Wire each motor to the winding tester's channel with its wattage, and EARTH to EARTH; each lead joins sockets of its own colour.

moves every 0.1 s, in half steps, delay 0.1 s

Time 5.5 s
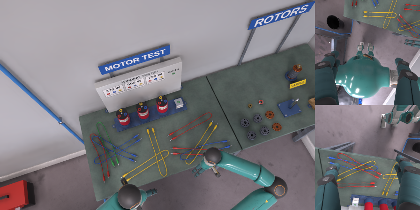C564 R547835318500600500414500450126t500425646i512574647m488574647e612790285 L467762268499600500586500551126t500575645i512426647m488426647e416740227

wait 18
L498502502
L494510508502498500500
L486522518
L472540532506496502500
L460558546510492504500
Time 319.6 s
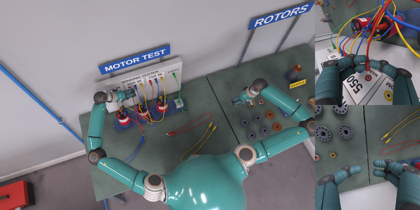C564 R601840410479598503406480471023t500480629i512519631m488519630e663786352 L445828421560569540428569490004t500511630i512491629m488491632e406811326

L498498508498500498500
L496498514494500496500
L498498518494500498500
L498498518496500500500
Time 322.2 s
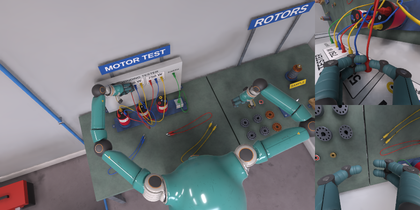C564 R602840410478598503406480471023t500480629i512519631m488519630e663786352 L443828430561570538429569487003t500511631i512491629m488491632e413809337

hold
L502498498
Lt500480484i500513492m500521487
Lt500481486i500511493m500519488
Lt500480484i500513492m500520487
Lt500478482i500514491m500522485
Lt500477481i500515490m500523484
R502500500
R514500502 L500500498t500483487i500510494m500516489
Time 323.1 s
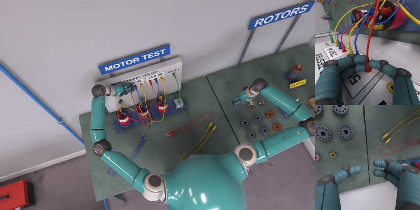C564 R601840410479598503406480471023t500480629i512519631m488519630e663786352 L443828430561569538430570487003t500511631i512491629m488491632e412809336

R530500508 Lt500495495i500501499m500504495
R550500515 L498496496t500505499i500494501m500495498
R568502521 L496492492t500503499i500497501m500497498
R570502521502500500500 L490484484t500509499i500490501m500490499
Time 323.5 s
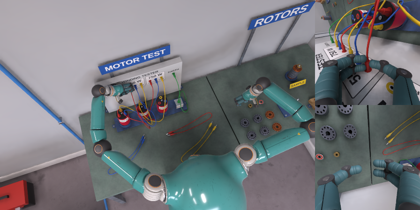C564 R610840413478598503406480471023t500480629i512519631m488519630e664786348 L443827429562569538430570487008t500513629i512488630m488489631e412809335

R562500519 L484480476t500507500i500493501m500493500
R546500512 L482474464t500505500
R528500508 L488470454500502502500t500501500
R512500504 L521474448502506506500
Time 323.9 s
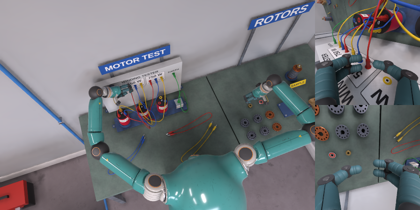C564 R621840416478598504406480471023t500480629i512519631m488519630e665786346 L440823424561569538430570487022t500520629i512481631m488481630e409808331

L559486447504508510500
L590498453504510514500
R500500500 L610504457504514516500
L618506461504516516500
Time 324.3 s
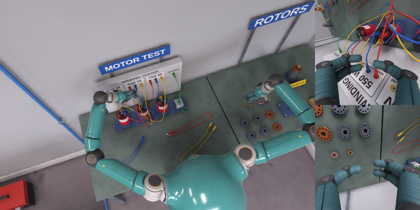C564 R622840416479598504406481471023t500480629i512519631m488519630e665786346 L451820413558573537424565492022t500520629i512481631m488481630e405805323

L618508463504516518500
L618510463504516518500
L618514463504518518500
L618520465502518518500
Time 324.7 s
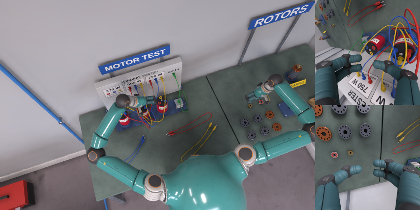C564 R623840416479598504406481471023t500480629i512519631m488519630e665786346 L480822404551580532415552505022t500520629i512481631m488481630e409803330

L616524469502518518500
L616530473502520518500
L616536475502522518500
L614542477502520518500
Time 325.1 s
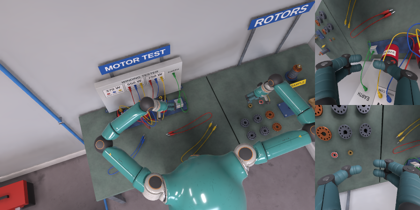C564 R622840416479598504406481471023t500480629i512519631m488519630e665786346 L502827398544585527410541517022t500520629i512481631m488481630e417802341

L612548481502520518500
L610554483502522518500
L606560487500522516500
L604564489500520516500
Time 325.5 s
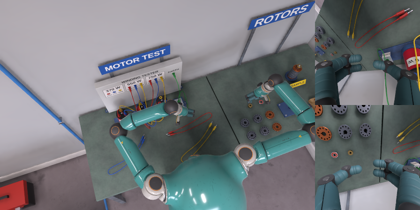C564 R622840417479598504406481471023t500480629i512519631m488519630e665786346 L526838393535591522409528532022t500520629i512481631m488481630e436802357

L604568491500520516500
L602570493500520514500e606514535
L602572493500518512500
L600572491500518512500
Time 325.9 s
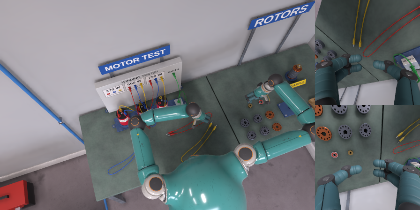C564 R623840417479598504406481471023t500480629i512519631m488519630e665786346 L549853391527595517413517545022t500520629i512481631m488481630e459805367

L596572491498518512500
L576572495498514510500
L552570497500510506500
L524554498
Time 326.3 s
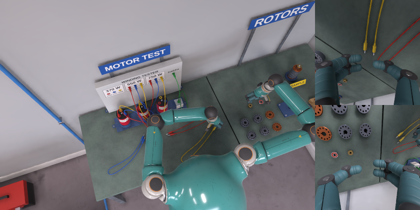C564 R623840417479598504406481471023t500480629i512519631m488519630e665786346 L569869389520597512418510556022t500520629i512481631m488481630e483811370

L508536498500502500500
L502518500
L500508500
L500504500
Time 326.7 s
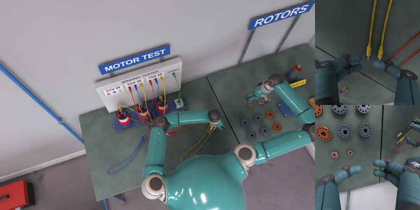C564 R622840417479598504406481471023t500480629i512519631m488519630e665786346 L572878389519597512419509558022t500520629i512481631m488481630e487816369

hold
L500500500
hold
L500500500
L498508496500502500500
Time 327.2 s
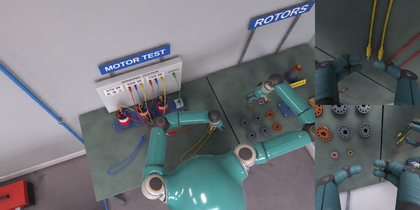C564 R623840417479598504406481471023t500480629i512519631m488519630e665786346 L572878389519597512419509558022t500520629i512481631m488481630e487816369

L494518490500504500500
L492518486500504500500
L494514486500504500500
L496518492
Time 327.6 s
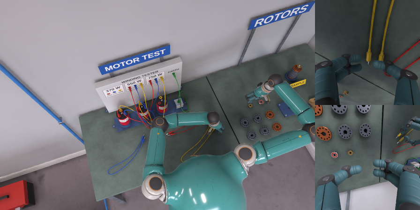C564 R622840417479598504406481471023t500480629i512519631m488519630e665786346 L571881387519597511421509560022t500520629i512481631m488481630e486818369

L498526498
L502526502
L504520504
L504516502
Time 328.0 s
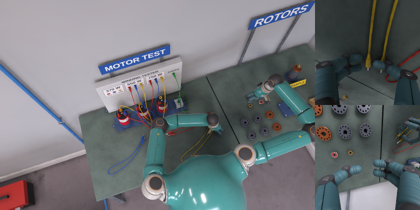C564 R622840416479598504406481471023t500480629i512519631m488519630e665786346 L571886386519597511421509561022t500519628i512481631m488481630e485820369

L504514500
L504512496t500503503
L504514494
L504514492t500503504
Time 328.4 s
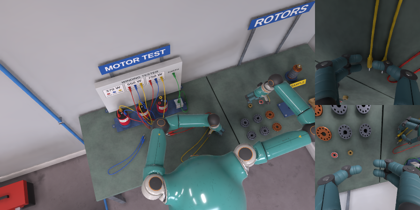C564 R622840416479598504406481471023t500480629i512519631m488519630e665786346 L572886386519597512421508561021t500519628i512481631m488481630e487820369

L506514488
L508514486t500502503
L508512488
L504510492
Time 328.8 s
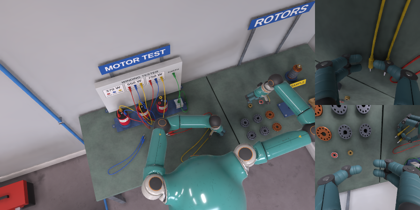C564 R622840416479598504406481471023t500480629i512519631m488519630e665786346 L574886383518598513421507561023t500521630i512481631m488481630e489820368

hold
L498506500
Lt500495500i500504500m500504500
Lt500493499i500505500
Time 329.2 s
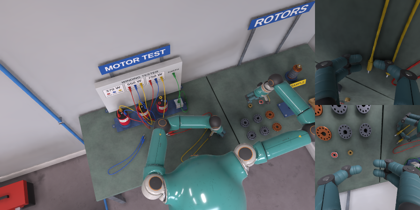C564 R622840417479598504406481471023t500480629i512519631m488519630e665786346 L574887383519598511421508561024t500522631i512481631m488481630e488821368

Lt500494498i500505500m500505500
Lt500496498i500505499m500505500
Lt500497499i500505500m500505500
Li500505500m500505500
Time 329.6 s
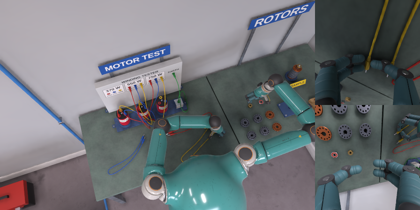C564 R622840417479598504406481471023t500480629i512519631m488519630e665786346 L574887383519597511421509561011t500515629i512487631m488487630e488821368

Lt500497500i500505500m500505500
Lt500496500i500505500m500499500
L500502500t500501500i500505500m500499500
Lt500499499i500501499m500503499
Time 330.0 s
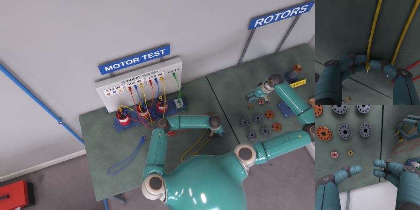C564 R622840416479598504406481471023t500480629i512519631m488519630e665786346 L574887383519597511421509561005t500512630i512492631m488489631e488821368

L500504502t500496497i500503497m500506498
Lt500492495i500505496m500508496
Lt500491494i500506496
Lm500509495
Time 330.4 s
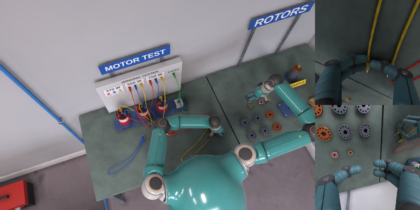C564 R623840416479598504406481471023t500480629i512519631m488519630e665786346 L574887383519597511421509561005t500513629i512492630m488490631e488821368

hold
Lt500491495
L502504500
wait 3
L500502500
hold
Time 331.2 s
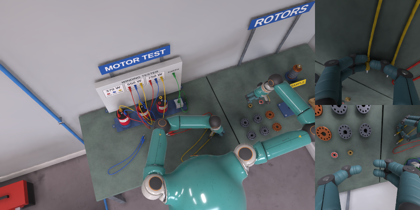C564 R622840416479598504406481471023t500480629i512519631m488519630e665786346 L574887383519597511421509561005t500513629i512492630m488490631e488821368

hold
L500500500t500486491i500511494m500513492
L500494500t500479484i500516489m500519487
L500482502i500517489
L498470502502502500500t500478483i500518489m500520487
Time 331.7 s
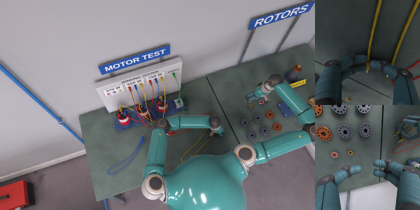C564 R622840417479598504406481471023t500480629i512519631m488519630e665786346 L574887383519597511421509561005t500513630i512492630m488490631e488821368

L490460504504506504500t500478482
L482452508508510508500
L468444516516518514500t500476481i500518487m500521487
L454440520522528520500
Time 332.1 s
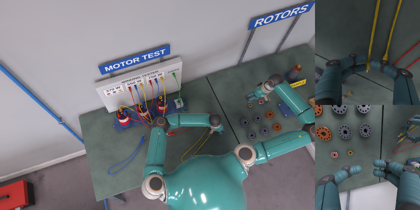C564 R622840417479598504406481471023t500480629i512519631m488519630e665786346 L572879384517598514423504564004t500513631i512493631m488490631e487815369

L442434525526534528500
L434428527528540534500
L432426529528544542500t500481484i500518488m500513493
L432428529528544546500t500484488i500516491m500509495
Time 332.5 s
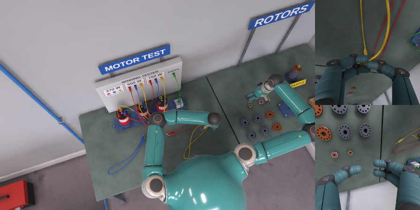C564 R622840417479598504406481471023t500480629i512519631m488519630e665786346 L559864390503596529443478579000t500507628i512494629m488500627e482801370

L432432529525544550500t500487490i500514493m500506496
L432436531523542552500t500486490i500515493m500507496
L430442531519540556500t500489492i500512494m500504497
L428446533515538560500t500491494i500511495m500503498
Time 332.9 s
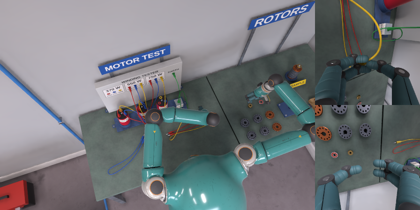C564 R623840416479598504406481471023t500480629i512519631m488519630e665786346 L543849397483585550485448584000t500507629i512494630m488501628e480785367

L424450535513536562500
L420456537511534564500e490448478
L416464537507530566500
L414472539505526566500
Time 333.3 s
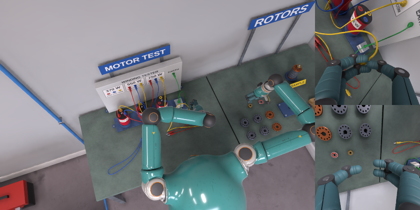C564 R622840417479598504406481471023t500480629i512519631m488519630e665786346 L526837405463566565534444576000t500507629i512494631m488501628e477773362

L410480543503520566500t500489492i500512494m500504497
L406488545501516566500
L403494549499514564500t500488492
L405502549497510560500i500513493m500505496e494498498
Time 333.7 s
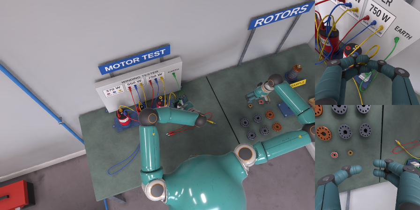C564 R622840417479598504406481471023t500480629i512519631m488519630e665787346 L506832415447542574568469566000t500507629i512494631m488501628e474768360

L419518549498506548500t500487490i500514492m500506496e500508504
L438530545500504534500t500485489i500516491m500508495
L462530532500502518500t500487491i500514493m500506496
L480522518t500489493i500512494m500504497
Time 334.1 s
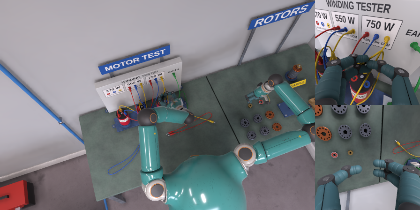C564 R623840417479598504406481471023t500480629i512519631m488519630e665787346 L487835426439521577578499562000t500507629i512494631m488501628e473771361

L492512510t500491494i500510495m500502498
L496506506t500494496i500508496m500501499
L498504502t500496497i500507497m500499500
hold
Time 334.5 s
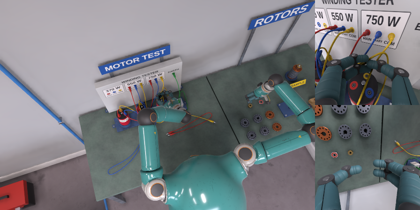C564 R623840416479598504406481471023t500480629i512519631m488519630e665787346 L485837428439521577578499562000t500507630i512494632m488501629e472772362

L500502500t500494496i500508496m500501499
hold
hold
Lt500492495i500509495m500503498
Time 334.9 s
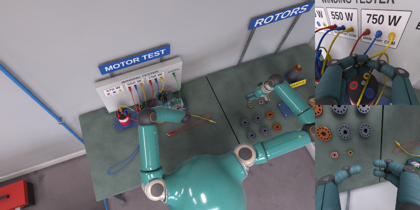C564 R623840416479598504406481471023t500480629i512519631m488519630e665787346 L485838428439521577578499562000t500507630i512494632m488500629e472772362

hold
L500498498t500491494i500510495
L502494496m500504498
L506486490i500510494
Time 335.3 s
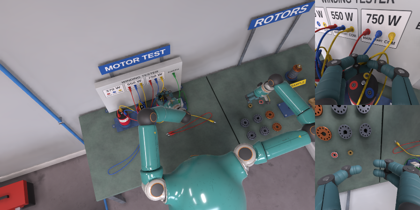C564 R622840417479598504406481471023t500480629i512519631m488519630e665787346 L485838428439521577578499562000t500507630i512495632m488500629e472772362

L510480484t500490493i500511494m500505497
L514476474
L516478462498500500500t500489492i500512493
L519488448486502498500
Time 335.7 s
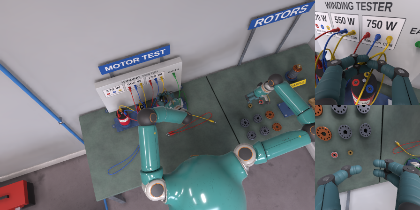C564 R622840417479598504406481471023t500480629i512519631m488519630e665787346 L487833423439521577578499562000t500507630i512495632m488500629e473768360

L521498438474502494500t500488491m500506496
L521506436468504494500
L519508438464506494500t500487491i500513492e480472480
L517512440462508492500e474474480
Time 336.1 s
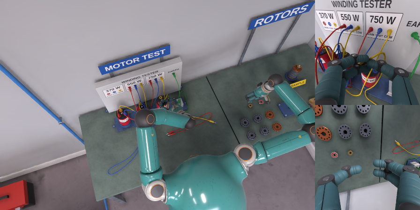C564 R622840416479598504406481471023t500480629i512519631m488519630e665787346 L491833412442535574580506560000t500507630i512495632m488501629e470764357

L517516442462508490500t500486490i500514492m500507495
R500500500 L513520444462510490500
L509524446460512490500t500486489i500515491m500508495
L507528450460512488500
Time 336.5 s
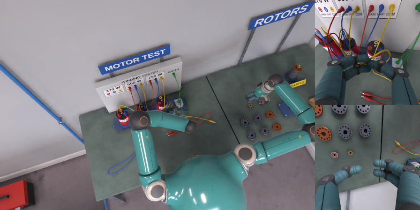C564 R623840416479598504406481471023t500480629i512519631m488519630e665787346 L495837399450558564584517551000t500507630i512495632m488501629e464760353

L504530452460514486500t500485488i500516490m500508494
L502534454462514486500
L502536454462516486500t500484487m500509493e454514492
L500538456464516486500e454518492
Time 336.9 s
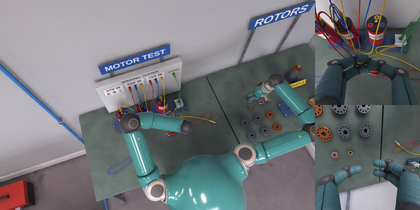C564 R623840416479598504406481471023t500480629i512519631m488519630e665787346 L496844387462579548591521536000t500507630i512495632m488501629e453762351

L500538456464518484500t500483486i500517489e452524492
L500542456464518484500
L500542456466518482500t500482485i500518488m500510492
L500544454468518482500
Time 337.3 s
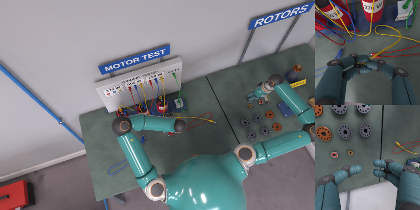C564 R623840416479598504406481471023t500480629i512519631m488519630e665786346 L497853377478593528597517519000t500506630i512495632m488502629e443766349

L502544454470518482500t500484487i500517489m500508493
L502546454472516482500t500486489i500515491m500507495
L502548456476514482500t500488491i500514493m500505496
L500554460484510488500t500490493i500512494m500503497
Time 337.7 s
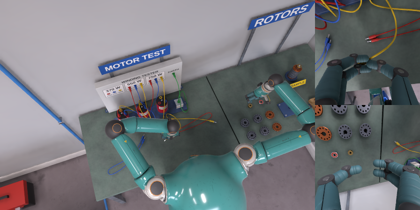C564 R623840416479598504406481471023t500480629i512519631m488519630e665786346 L498863366494599508600506503000t500506630i512495632m488502629e434776348

L500560464492506494500t500492495i500510496m500501499e492534510
L500560476496502498500i500510495e502534516
L500554490t500492494m500503498e506534518
L500544498e508524516
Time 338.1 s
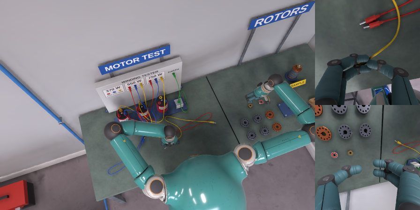C564 R623840416479598504406481471023t500480629i512519631m488519630e665787346 L498876359500600500600500497000t500507631i512495632m488501629e431785350

L500536498t500490493i500511494m500504497e508522512
L500522500e502514506
L500512502t500489492i500512493e502510504
L500508502m500505496
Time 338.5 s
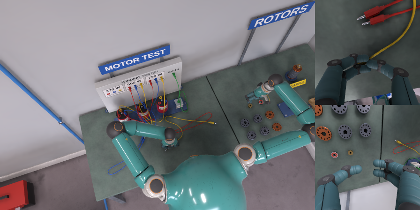C564 R623840417479598504406481471023t500480629i512519631m488519630e665787346 L498884358500600500600500498000t500507631i512494632m488501629e433789353

hold
Lt500494494i500506495m500499498
Lt500505497i500495497m500488500
L500502500t500513500i500488498m500483501
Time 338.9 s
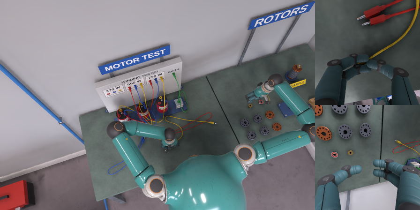C564 R623840416479598504406481471023t500480629i512519631m488519630e665787346 L498885358500600500600500498000t500507630i512494632m488500629e433790353

Lt500514502i500487500m500482503
Lt500510501i500489501m500487502
Lt500503500i500495501m500494501
Lt500500499i500499500m500498500
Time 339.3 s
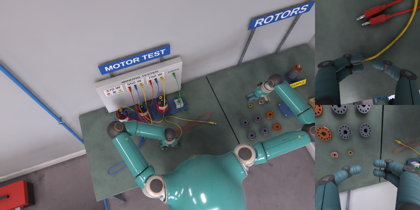C564 R623840417479598504406481471023t500480629i512519631m488519630e665787346 L498885358500600500600500498020t500520630i512482631m488483631e433790353

hold
hold
hold
hold
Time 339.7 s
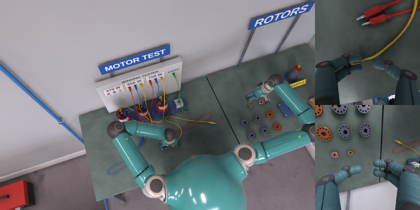C564 R623840416479598504406481471023t500480629i512519631m488519630e665787346 L498885358500600500600500498022t500520629i512481631m488481631e433790353

L500484500
L500464500500504500500
L498440500500520504500
L496422500500538508500
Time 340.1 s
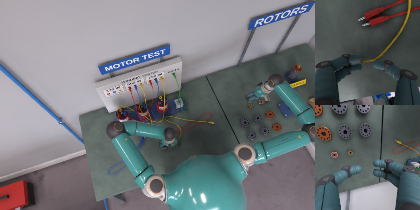C564 R623840417479598504406481471023t500480629i512519631m488519630e665787346 L498881358500600500600500496022t500520629i512481631m488481631e432788352

L492408500498556512500e504434476
L488406498496568514500e504438474
L480424498494572514500e498452474
L474456496492572514500
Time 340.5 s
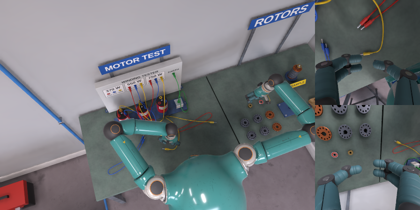C564 R623840417479598504406481471023t500480629i512519631m488519630e665786346 L497862358492600501591507459022t500520629i512481631m488481631e433775347

L478514498490572514500
L484570498488570514500
L488590494490560514500e524550544
L492580492492546510500e522542536
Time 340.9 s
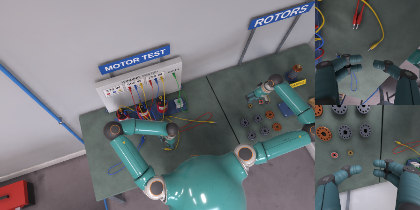C564 R623840416479598504406481471023t500480629i512519631m488519630e665787346 L492864358482598500556510418022t500520629i512481631m488481631e433777349

L496556492496526504500
L498536498
L500520498500500500500
L502508502
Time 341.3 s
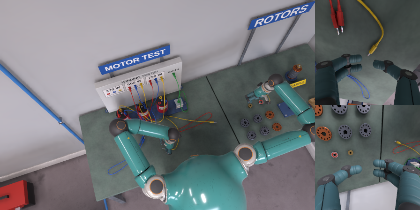C564 R623840416479598504406481471023t500480629i512519631m488519630e665787346 L490877356478598501536509407022t500520629i512481631m488481631e437785354

hold
hold
hold
L502502498500508500500
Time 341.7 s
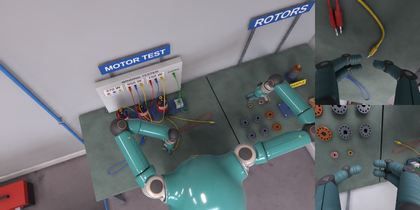C564 R623840416479598504406481471023t500480629i512519631m488519630e665787346 L490878357478598501537509407022t500520629i512481631m488481631e437786355

L504508496500520500500
L508512496500530500500
L510512496500534500500
L512510496500534500500
